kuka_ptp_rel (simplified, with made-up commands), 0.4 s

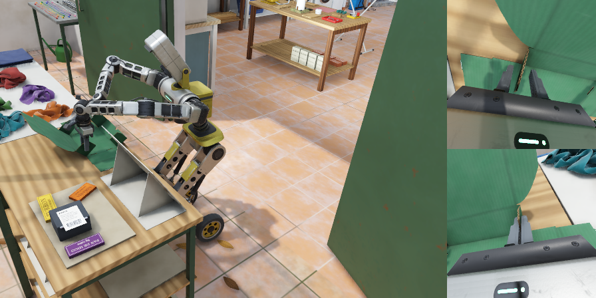R joints 111 42 -121 106 -148 48 92, 614 -170 67, 87 9 -48, 10 -100 0, 2. L joints 109 3 -117 43 -62 84 41, 598 73 67, 8 1 -100, 10 -99 -1, 34. Torso joints 258. Base. Camera 919 1727 1114, -47 -69 -55, -84 54 6

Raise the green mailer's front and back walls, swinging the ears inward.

R: PTP_REL {A1 -0.33, A2 0.37, A3 0.23, A4 0.31, A5 -0.88, A6 -0.16, A7 0.49}
R: GRIP(0.0)
L: PTP_REL {A1 0.06, A2 0.12, A3 0.04, A4 0.26, A5 -0.08, A6 -0.25, A7 0.09}
L: GRIP(0.2)
